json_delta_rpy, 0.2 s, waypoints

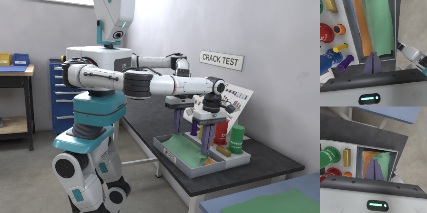R 560 -162 76, 0 0 -100, -74 -67 1, 3. L 423 -10 76, 0 0 -100, -74 -67 0, 2. Base. Camera 555 -1044 489, -20 94 -28, 97 23 8

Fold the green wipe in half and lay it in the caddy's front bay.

{"right": {"position": {"x": 12.2, "y": 9.8, "z": -14.0}, "rotation": {"roll": 0.0, "pitch": -0.3, "yaw": 0.1}}, "left": {"position": {"x": 11.3, "y": 10.2, "z": -14.0}, "rotation": {"roll": 0.0, "pitch": -0.1, "yaw": 0.1}, "grip": 0.01}, "base": {"forward": -0.3, "left": 0.1, "turn_left": 0.0}}
